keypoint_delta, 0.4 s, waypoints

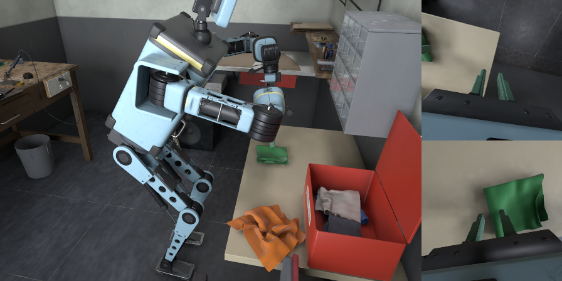R 260 638 1128, 17 98 -8, -14 -6 -99, 34. L 287 528 1364, 13 99 -3, 23 0 97, 26. Base. Camera 672, 0 49 87, 100 0 0

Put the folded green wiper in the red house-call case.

R498520496 L500500499500499501501499501 B500500500
